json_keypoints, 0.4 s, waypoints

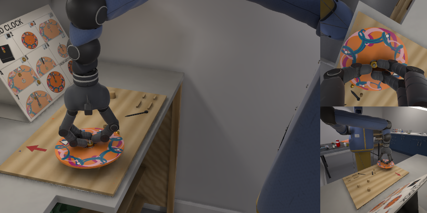R 609 234 63, 0 0 -100, 64 77 0, 3, tips 0 -15 159, 15 16 161, -15 4 158. Base. Camera -61 734 631, 57 -66 -49, -75 -67 3
{"arm": {"points": [608.2, 234.6, 183.1, 601.4, 225.6, 63.1, 616.0, 243.2, 63.1], "thumb": [0.0, -15.3, 158.8], "index": [15.2, 16.1, 160.7], "middle": [-15.2, 4.2, 158.2]}, "base": [0.0, 0.0, 0.000]}

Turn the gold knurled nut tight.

{"arm": {"points": [607.9, 233.6, 182.5, 596.3, 224.4, 62.5, 619.5, 242.9, 62.6], "thumb": [0.0, -19.7, 158.9], "index": [15.2, 19.9, 160.5], "middle": [-15.2, 8.2, 158.2]}, "base": [0.1, 0.0, 0.000]}
